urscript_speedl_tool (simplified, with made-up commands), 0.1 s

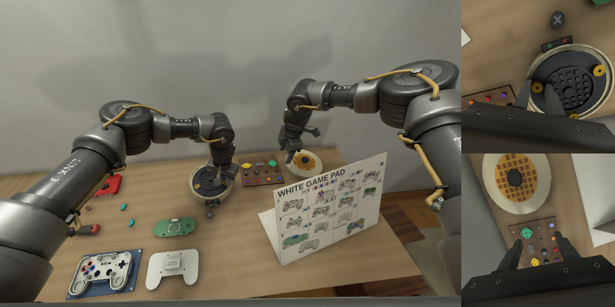R 223 570 483, 0 100 0, 12 0 -99, 64. L -39 629 387, 0 100 -1, -93 0 38, 28. Base. Camera 704, -1 76 65, 100 2 0

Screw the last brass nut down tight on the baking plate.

right: speedl(in_tool([0.000, 0.000, 0.000, 0.00, 0.00, 0.00]), a=5)
right: rq_move(106)
left: speedl(in_tool([0.004, -0.001, -0.001, -0.08, 0.00, -2.14]), a=5)
left: rq_move(190)
set_base([0.000, 0.000, 0.00])
